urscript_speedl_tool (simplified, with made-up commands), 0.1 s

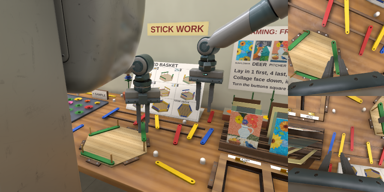R 252 319 762, 0 100 0, -90 0 44, 36. L -8 375 683, 0 100 0, 100 0 4, 17. Base. Camera 440, 0 32 95, 100 1 0

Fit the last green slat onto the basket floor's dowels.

right: speedl(in_tool([0.000, 0.000, 0.000, 0.00, 0.00, 0.00]), a=5)
right: rq_move(184)
left: speedl(in_tool([0.001, 0.000, 0.010, 0.00, 0.00, 0.00]), a=5)
left: rq_move(255)
set_base([0.000, 0.000, 0.00])
